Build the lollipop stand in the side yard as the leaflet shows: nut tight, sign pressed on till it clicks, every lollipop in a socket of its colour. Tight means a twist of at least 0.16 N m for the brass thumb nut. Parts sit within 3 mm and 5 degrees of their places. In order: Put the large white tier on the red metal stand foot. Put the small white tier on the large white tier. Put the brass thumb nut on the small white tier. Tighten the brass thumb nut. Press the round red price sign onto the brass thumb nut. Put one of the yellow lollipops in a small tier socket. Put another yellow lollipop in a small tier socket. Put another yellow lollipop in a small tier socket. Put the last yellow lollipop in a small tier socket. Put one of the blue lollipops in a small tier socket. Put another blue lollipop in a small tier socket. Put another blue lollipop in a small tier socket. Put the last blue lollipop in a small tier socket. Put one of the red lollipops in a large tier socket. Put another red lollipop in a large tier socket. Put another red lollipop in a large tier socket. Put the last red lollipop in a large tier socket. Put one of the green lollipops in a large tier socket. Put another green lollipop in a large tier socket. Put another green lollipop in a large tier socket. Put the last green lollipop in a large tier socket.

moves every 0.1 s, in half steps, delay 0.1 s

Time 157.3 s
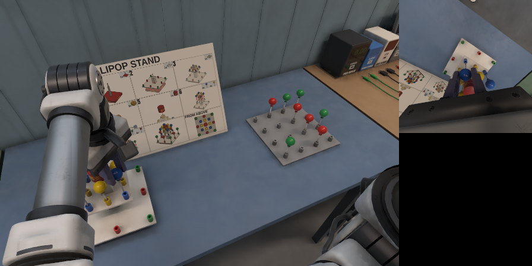C546 R453613326501600501459502409026e478567241

R500526500
R502524499
R500520500
hold
R500504500
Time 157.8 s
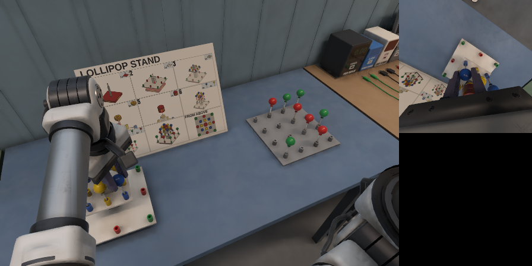C546 R452618325503600502459503409026e478570240

hold
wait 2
R500500500500500500514
R500500500500500500508
hold
hold
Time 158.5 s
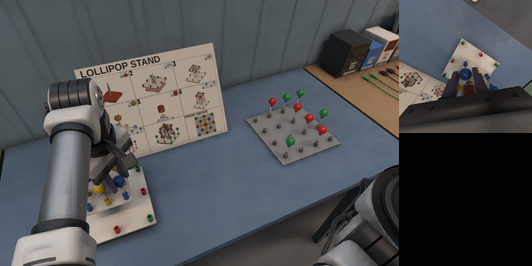C546 R452619325503600502459503409039e478571240

hold
hold
hold
hold
R500476500
R504456505
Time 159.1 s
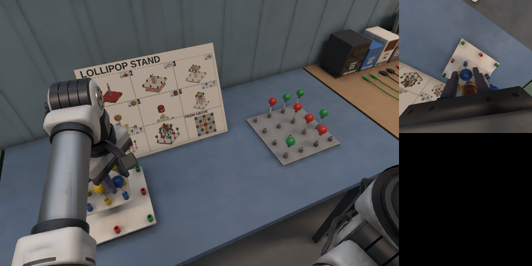C546 R452619325503600502459503409034e478571240

R524452522501498502500
R550466542501496502500
R576480563501494504500
R591490579501492504500
R600502585502488506500
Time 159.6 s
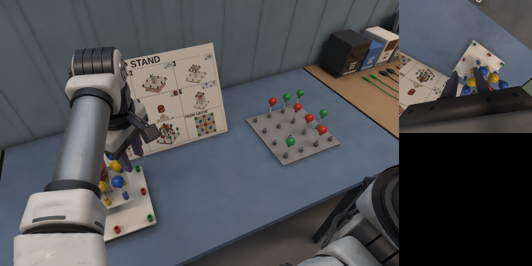C546 R461610333501600503461503408034e477565245

R600506585502486506504
R600510585502484506500
R600512585503484508506
R600516585503482508500
R600516585503482508508e497496615
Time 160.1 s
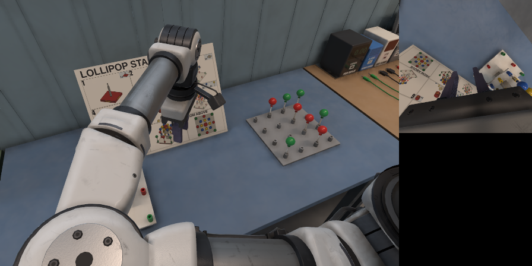C546 R486612355495600503473502404034e473558265

R600518585502482509500e503504626
R600518585502482509500
R599518583502480509500
R599518583503480510500
R597520582500480510500
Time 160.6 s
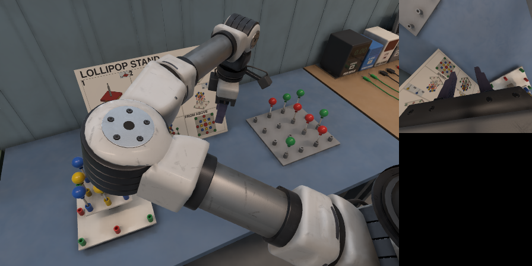C546 R510616377486599502489501401042e476556297

R599520583500482510500
R599520583502484509500
R600522582500484507500
R597524582500486507500
R597528582500488507500
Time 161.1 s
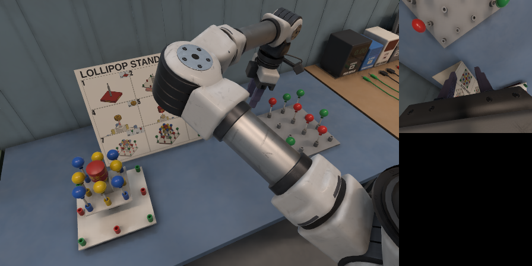C546 R537622400477597498506499400042e493555330

R595530579501490504500
R589534573501492504500
R569536558501494502500
R546536538
R520522520
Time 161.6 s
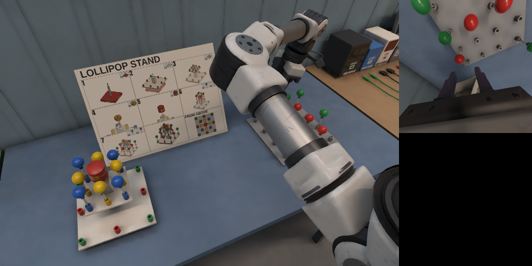C546 R557630417473596495514499401042e516562353

hold
R498500501501500502500
hold
R500500500500500500500
R500504500
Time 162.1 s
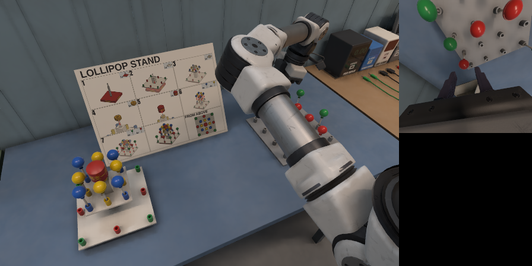C546 R560633420473596496515500401042e519564355

R500520500
R499536498500500500497
R500544500
R498542501
R500528500
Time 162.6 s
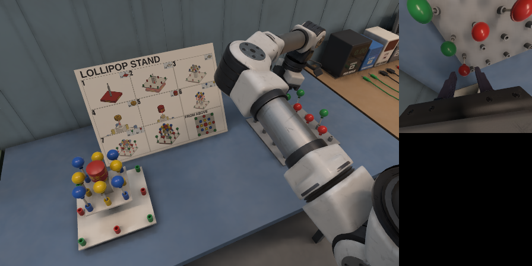C546 R560638420473596496515499401042e518567355

hold
hold
R500500500500500500483
hold
hold
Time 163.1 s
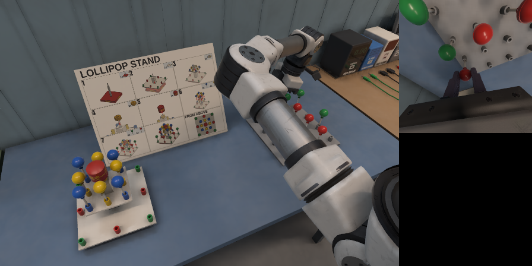C546 R560642420473596495515499401026e518569356

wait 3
R500478500
R496458498
R481452485
R457464467
R429474446498498501500
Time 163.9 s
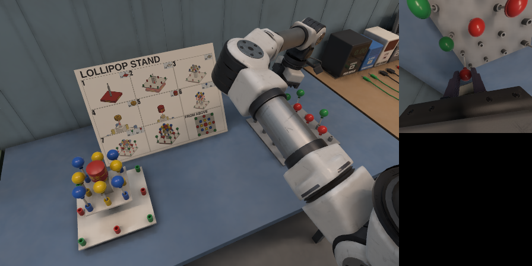C546 R558635418473596496514500401026e517565354

R408478432497496500500
R399482423497494500500
R395484422500494500500
R395486419498494501500
R394486420498492501500e425484401
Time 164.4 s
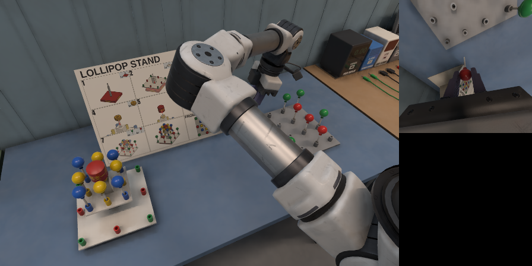C546 R537630402473596495517500402026e497558337

R395488419497492500500e424512400
R394490420498492501500e428518396
R394492420498492501500
R394490420498492501500
R395490419500492500500
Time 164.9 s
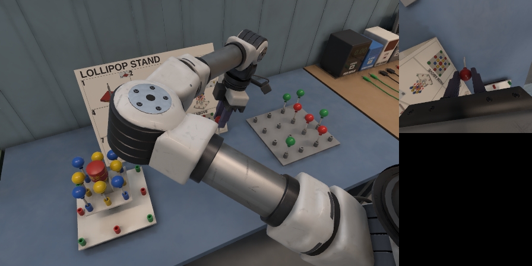C546 R508627379473596493524500403026e479558310

R395492419500492500500
R395494419498492501500
R395496422498492501500
R395498422498492501500
R395502419
